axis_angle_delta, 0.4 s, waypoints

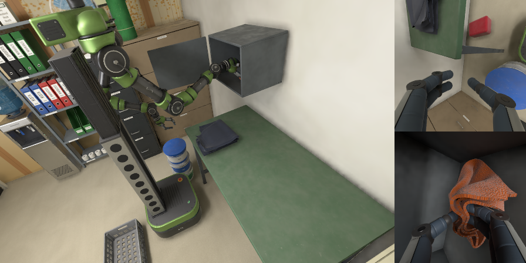R 816 -56 442, 82 -15 -55, -56 -31 -77, 4, tips 0 -9 143, 12 13 145, -12 12 145. L 261 207 66, 70 0 -72, -72 0 -70, 27, tips 0 22 146, 12 -21 147, -12 -21 146. Base. Camera 174 -1041 935, 17 76 -63, 92 -36 -18

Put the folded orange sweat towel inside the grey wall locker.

right position: -1.6 3.4 -1.3; rotation: 0.74 0.67 0.01 7.2; gripper: 0.0; thumb: 0.0 1.9 -1.1; index: 0.0 -1.7 -0.7; middle: 0.0 -1.4 -0.7
left position: 0.0 0.0 0.0; rotation: -0.05 -1.00 0.07 0.5; gripper: 2.7; thumb: 0.0 0.1 -0.1; index: 0.0 0.0 0.0; middle: 0.0 0.0 0.0
base: 0.0 0.0 0.0
